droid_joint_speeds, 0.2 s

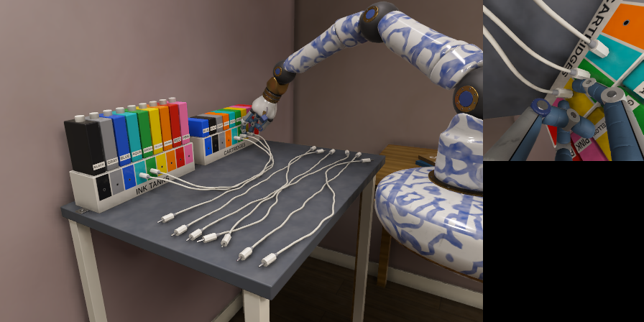R joints 37 58 30 67 -22 30 -13, 744 -206 56, 53 2 -85, 85 3 53, 33, tips 0 29 102, 20 11 148, -19 11 148. Torso joints 536. Base. Camera 36 803 352, 57 -76 -31, -81 -59 -4

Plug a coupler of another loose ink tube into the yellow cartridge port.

[0.22, -0.23, 0.04, 0.60, 0.01, -0.46, -0.01, 0.73, 0.000, 0.000, 0.000, 0.000, 0.000, 0.000, 0.000, 0.000, 0.000, 0.000, 0.000, 0.000, 0.00]
